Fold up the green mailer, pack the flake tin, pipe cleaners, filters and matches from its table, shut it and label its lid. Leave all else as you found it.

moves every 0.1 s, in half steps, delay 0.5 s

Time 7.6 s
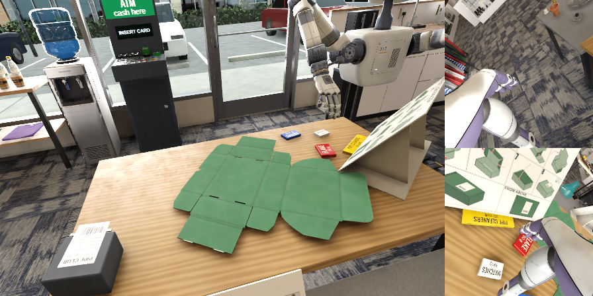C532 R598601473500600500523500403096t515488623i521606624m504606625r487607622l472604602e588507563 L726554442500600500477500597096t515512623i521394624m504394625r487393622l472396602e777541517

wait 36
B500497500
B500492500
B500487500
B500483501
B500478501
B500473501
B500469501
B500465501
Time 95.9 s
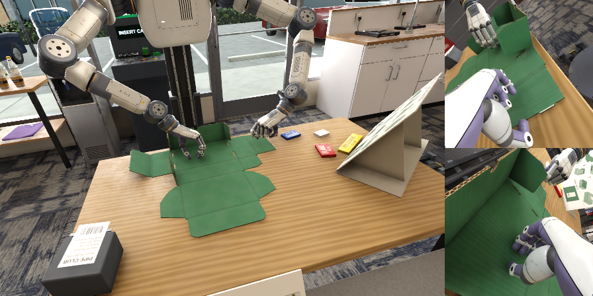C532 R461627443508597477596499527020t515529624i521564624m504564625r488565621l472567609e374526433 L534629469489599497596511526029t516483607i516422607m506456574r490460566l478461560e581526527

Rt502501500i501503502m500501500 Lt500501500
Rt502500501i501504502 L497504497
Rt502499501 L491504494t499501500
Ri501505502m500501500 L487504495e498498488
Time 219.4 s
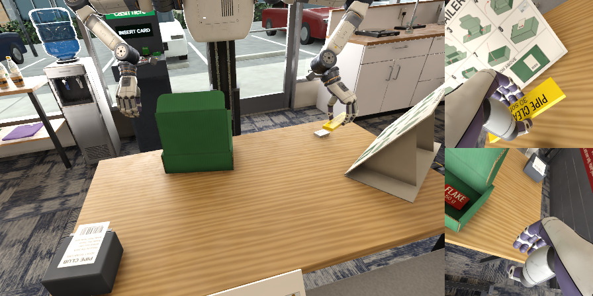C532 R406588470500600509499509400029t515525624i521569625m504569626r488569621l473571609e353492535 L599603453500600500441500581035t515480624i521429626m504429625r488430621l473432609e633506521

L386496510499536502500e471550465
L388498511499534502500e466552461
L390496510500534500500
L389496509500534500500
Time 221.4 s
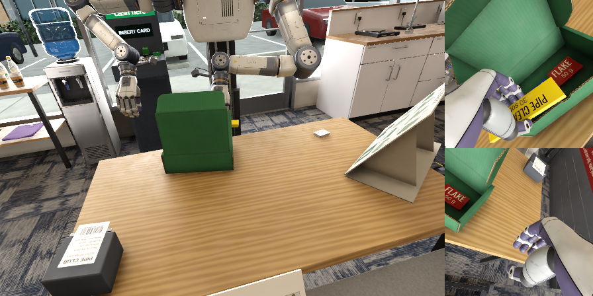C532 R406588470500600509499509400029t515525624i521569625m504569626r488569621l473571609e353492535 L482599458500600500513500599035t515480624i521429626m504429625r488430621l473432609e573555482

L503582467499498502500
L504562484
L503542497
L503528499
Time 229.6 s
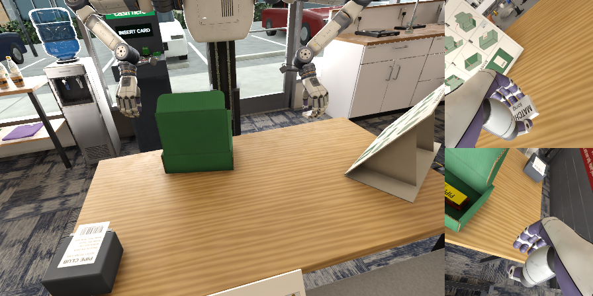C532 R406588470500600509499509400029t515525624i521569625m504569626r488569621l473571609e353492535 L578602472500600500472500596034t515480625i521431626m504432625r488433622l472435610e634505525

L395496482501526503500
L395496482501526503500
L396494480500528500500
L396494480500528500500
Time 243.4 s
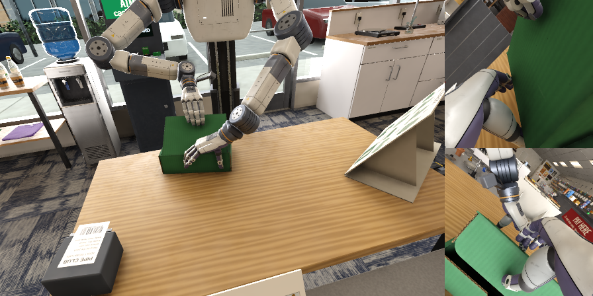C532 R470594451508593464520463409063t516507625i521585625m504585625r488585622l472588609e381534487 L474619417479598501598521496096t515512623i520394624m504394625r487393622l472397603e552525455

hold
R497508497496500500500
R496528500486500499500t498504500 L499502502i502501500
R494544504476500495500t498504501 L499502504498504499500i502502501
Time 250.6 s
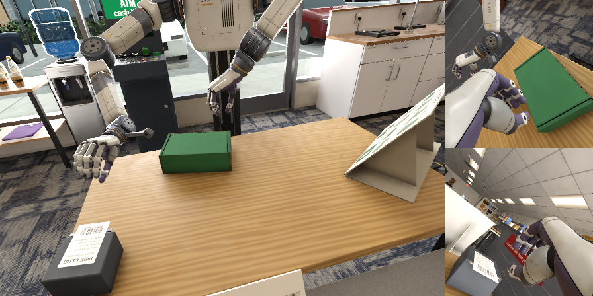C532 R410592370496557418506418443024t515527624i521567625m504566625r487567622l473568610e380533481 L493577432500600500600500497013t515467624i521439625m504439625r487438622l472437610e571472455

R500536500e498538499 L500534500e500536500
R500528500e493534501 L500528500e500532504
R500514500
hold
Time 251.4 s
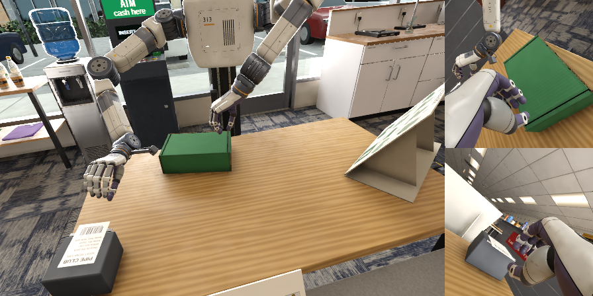C532 R410607370496557418506418443024t515527624i521567625m504566625r487567622l473568610e380550481 L493593432500600500600500497013t515467624i521439625m504439625r487438622l472437610e571489455

R484520448
R492522434503500499500
R501518432t500499500r500499500l500499500
R506512438500500500500t501504500i500499500m500499500
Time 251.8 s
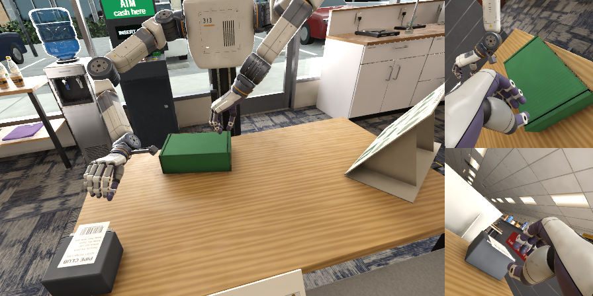C532 R410607370496556418506418443024t515527624i521567625m504566625r487567622l473568610e379551481 L493592432500600500600500497013t515467624i521439625m504439625r487438622l472437610e571489455

R506506447t500503500i500496500m500495500r500494500l500495500
R504502463l500495500
R503500477t500503500i500496500m500495500r500494500l500494500
R500500489i500496500m500495500r500494500l500494500
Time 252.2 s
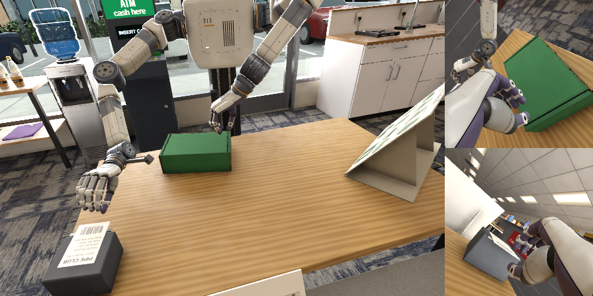C532 R409611359496557418506418442024t515527624i521567625m504566625r487567622l473568610e386554476 L493593432500600500600500497013t515467624i521439625m504439625r487438622l472437610e571489455

Ri500496500m500495500r500494500l500494500
Rt500503500i500496500m500495500r500494500l500494500
Ri500496500m500495500r500494499l500494500
R500502500t500503500i500496500m500495500
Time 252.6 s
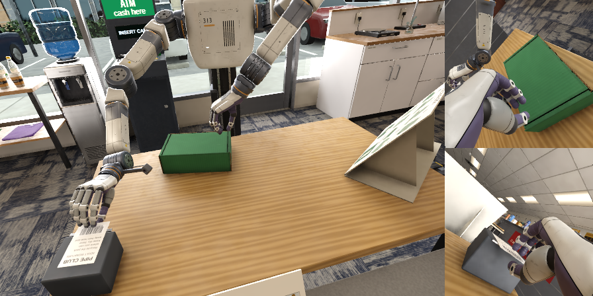C532 R410612350496557418506418443018t515530624i521564625m504562625r487562622l473565610e399557469 L493593432500600500600500497013t515467624i521439625m504439625r487438622l472437610e571489455

Rt500503500i500496500m500495500
Rt500504500i500495500m500499499r500499500
Rt500502500i500495500m500500499
Rt500503499i500499499m500497498r500496500l500496500
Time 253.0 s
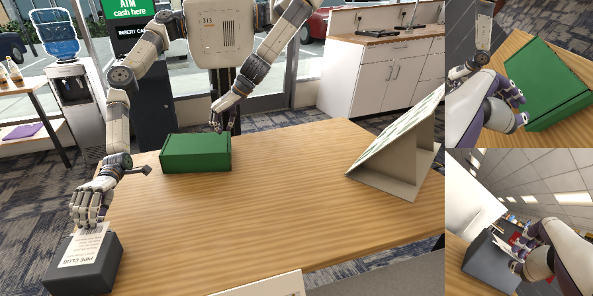C532 R410612348496557418506418443009t515533624i521559625m504556625r487555622l473557610e401558468 L493593432500600500600500497013t515467624i521439625m504439625r487438622l472437610e571489455

Rt501508497i499496498m500495498
Rt501515495i499493497m501494498r500497500
Rt502516494i499492497m501493498
R500502500r501497499
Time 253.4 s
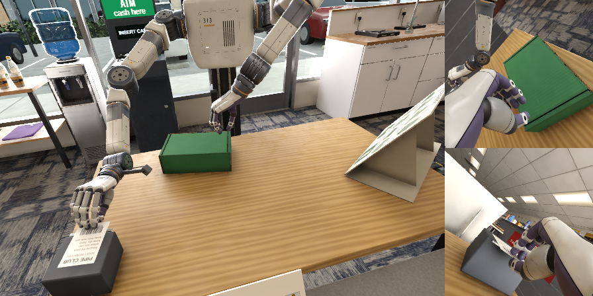C532 R410612348496557418506418443004t515535624i521554626m504554626r487551621l473553610e402558468 L493593432500600500600500497013t515467624i521439625m504439625r487438622l472437610e571489455

R499496502t501513495r501496498
R500486504m500493497
R500474511i500492497m500493497
R499460519t501513496i500493497e448468516
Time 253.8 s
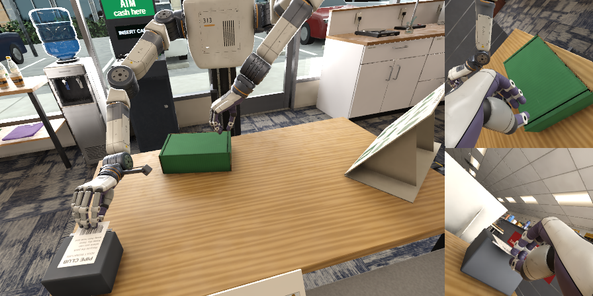C532 R410611348496557418506418443001t515537624i521553625m504553625r487549622l473550610e402558468 L493592432500600499600500497013t515467624i521439625m504439625r487438622l472437610e571489455

R497442529e435456522
R496434531
R496428537i499492497r500501500
R497428544
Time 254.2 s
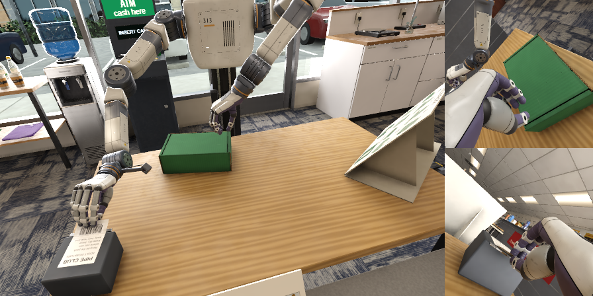C532 R410609348496557418506418443000t515539623i520552625m504551626r487548621l473549610e399556468 L493593431500600500600500497013t515467624i521439625m504439625r487438622l472437610e571490455

R506436556
R519450566e451466541
R536468572500500500500e462474536
R546486574500504500500e476490529
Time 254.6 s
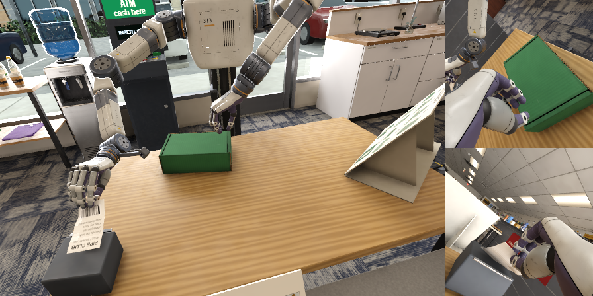C532 R409598355496557418506418443000t516541623i521552625m503550625r488545620l473549610e387549473 L493592432500600500600500497013t515467624i521439625m504439625r487438622l472437610e571490455

R552498575e485502522
R554498575500504500500e489504517
R552500575e492506514
R553498573500502500500e496508511
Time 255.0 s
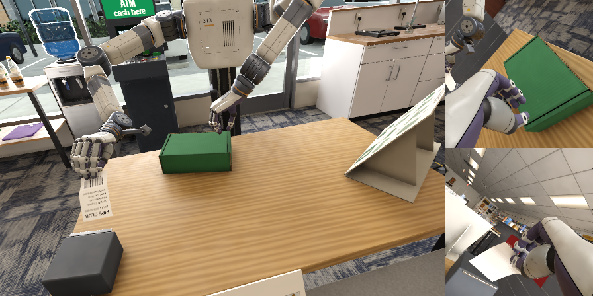C532 R411585367496557418505418443000t516540623i521552625m503550625r488546620l473549610e374541482 L493592432500600500600500497013t515467624i521439625m504439625r487438622l472437610e571490455

R553500573500504500500e500510506
R554500575e503514503
R554500575500504500500e506520502
R552500575e509522499
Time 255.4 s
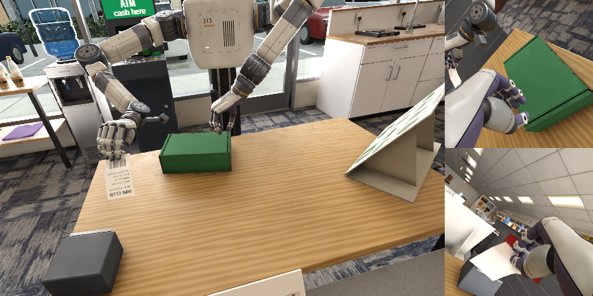C532 R422584383493557418504418442000t516540623i521552625m503550625r488546620l473549610e370539487 L493593432500600500600500497013t515467624i521439625m504439625r487438622l472437610e571490455

R553498573500502500500t500512496i499491497m501495498e513524494
R553498573500504500500e517528490
R552498575e522532489
R552498575500504500500e527536487
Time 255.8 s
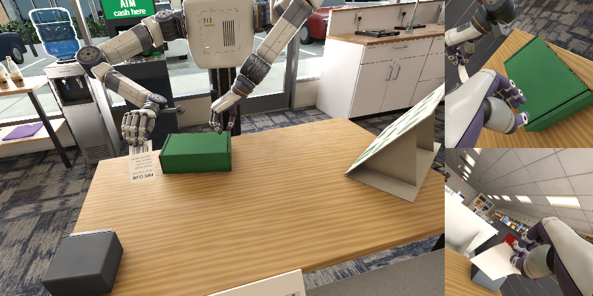C532 R433583399491557418503418442000t516540623i521552625m503550625r488546620l473549610e369541489 L493593432500600500600500497013t515467624i521439625m504439625r487438622l472437610e571489455

R553500573t500513495i500491496m500494497e532540485
R553500573500504500500e539546483
R552502575500504500500e543560496
R550504569500504500500e543576517
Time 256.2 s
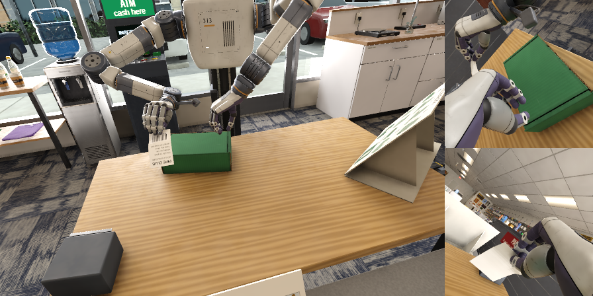C532 R444583415489557419501418442000t515540624i520552625m504550626r488546620l473549610e372547488 L493593432500600500600500497013t515467624i521439625m504439625r487438622l472437610e571490455

R538514552e532572532
R520522530e519552533
R506518511e505524519
hold
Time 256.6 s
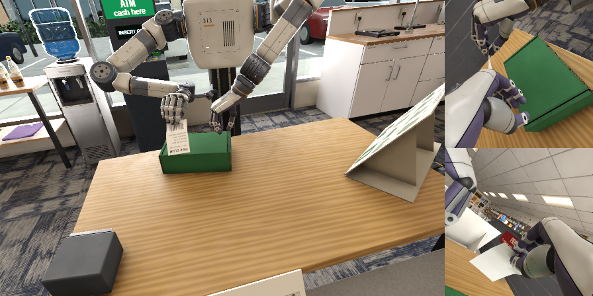C532 R455583431487557419500418442000t515540624i521551625m503549626r488546620l473549610e378555485 L493593432500600500600500497013t515467624i521439625m504439625r487438622l472437610e571490455

hold
hold
R503504503501498509500e500506511
R504508506499496519500e499512519 L499502502503498499500
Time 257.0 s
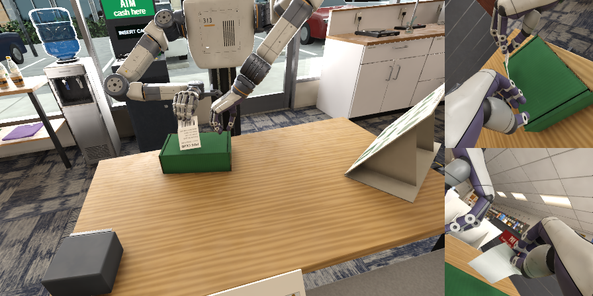C532 R461586441485557419499418442000t515540624i521551625m503549626r488546620l473549610e385569490 L493593432500600499600500497013t515467624i521439625m504439625r487438622l472437610e571490455

R501514507500496522500e499510514 L497504503
R500518506500496517500 L490506503
R500524511500498511500 L480506501
R502528516 L468508500
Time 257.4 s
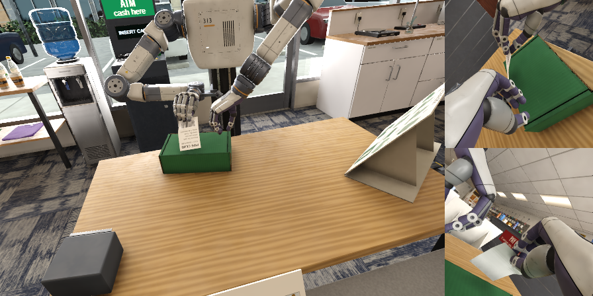C532 R461586441485557419500418442000t515540624i521551625m503549626r488546620l473549610e385570491 L493593432500600500600500497013t515467624i521439625m504439625r487438622l472437610e571490455

R503530520 L454512501
R499530523t499513495e503518525 L443514503
R499530523e501522535 L432516503
R500530522e501520530 L426518503
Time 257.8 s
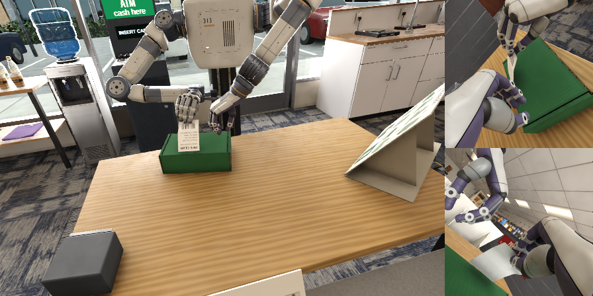C532 R461589442480555419512419443000t515540624i521551625m503549626r488546620l473549610e385572494 L492593432500600501600500498013t515467624i521439625m504439625r487438622l472437610e570490455

R500528517 L426520503
R499526513 L430522502
R501520507 L441526502
R500512504 L456528502
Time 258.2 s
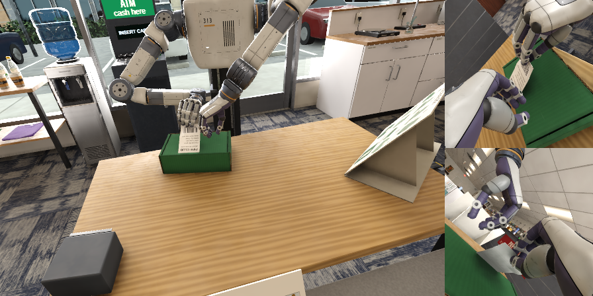C532 R462596447479555419513419443000t515540624i521551625m503549626r488546620l473549610e386575497 L482596432500600501600500498013t515467624i521439625m504439625r487438622l472437610e562492452

L472526500e483530495
R500502500 L485524500e494532493
L494520500504500501500
L498516499508500501500
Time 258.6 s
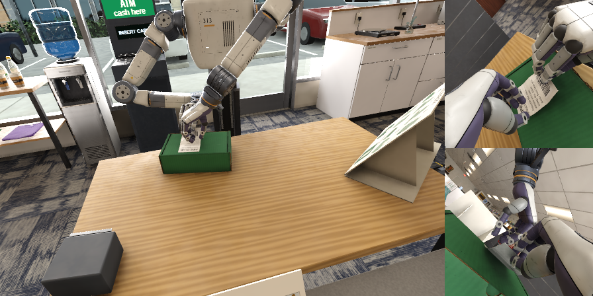C532 R462601450479554419513419443000t515540624i521551625m503549626r488546620l473549610e386578502 L467601433501600501600499497013t515467624i521439625m504439625r487438622l472437610e547496450

L501514498
L501512498e506522496
L502512501498500499500
L502516501496500500500m500499501
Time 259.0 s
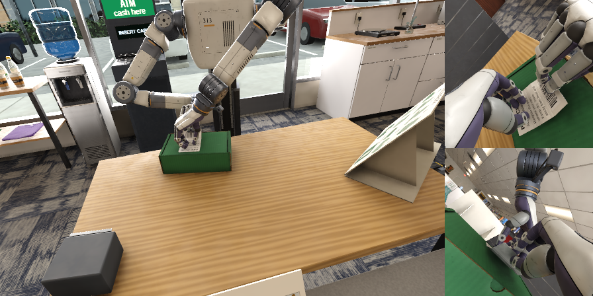C532 R462602450480554419513419443000t515540624i521551625m503549626r488546620l473549610e386578502 L461606433500600501600500497013t515467624i521439625m504439625r487438622l472437610e542502449

Lt499500500
hold
Li500499501
Lm500498501
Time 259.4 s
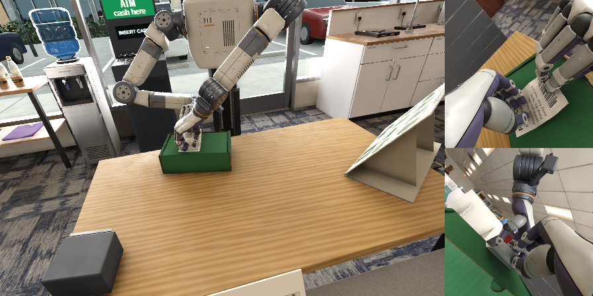C532 R462602450480554419513419443000t515540624i521551625m503549626r488546620l473549610e387578502 L461608433500600504600500498013t516468624i521440625m504440625r487438622l472437610e543506448

Rt499510496i500493497m501496498 Lt498499500
Rt499503499i500498499m500499499
Rt500499500i500501500m500501500r500501500l500501500
Rt500497500i500503500m500503500r500504500l500504500 Li501498500
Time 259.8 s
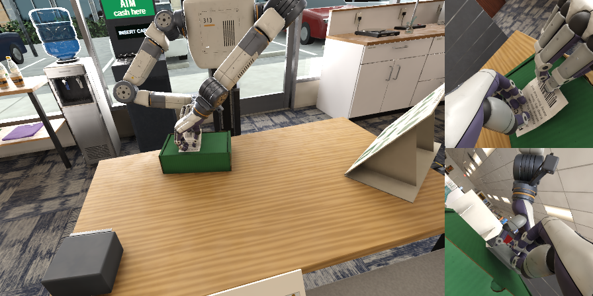C532 R462602450479554419513419443000t515540624i521551625m503549626r488546620l473549610e386578502 L461608433500600502600500498013t516468624i521440625m504440625r487438622l472437610e543506448

Rt500495500i500505500m500505500r500506500l499505500
Rt500487500i500512500m500512500r500513501l500516500 Lt497499500m499497501
Rt500486500 Li500498501m499498502
Rt499487500m501510500r500509501l500511500
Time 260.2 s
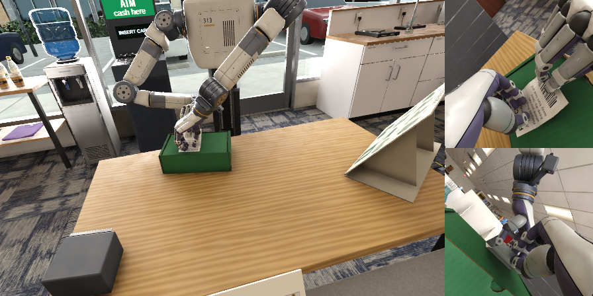C532 R462602450480554419513419443000t515540624i521552625m503550626r488546620l473549610e386578502 L461608433500600503600501498013t516468624i521440625m504440625r487438622l472437610e543506448

Rt499491500r500507501l500505499 Lm500498502
Rt498494500 Lt497499500
Rt498497500l500501500 Lm500497502
R499500504t497499500r500502500 Lt496499500
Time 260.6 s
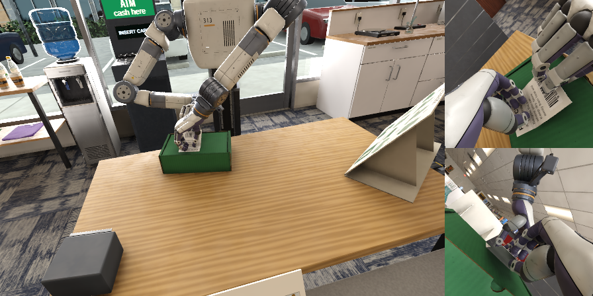C532 R462602451480554419513419443013t516531624i521560625m503558625r488555621l472559610e387578502 L461608433500600502600500498013t516467624i521439625m504439625r487438622l472437610e543506448

R498500506t497500500
R499500508t497501500 Li500497500
R499500508t498504500
R499502504t500507500 Lm500496502
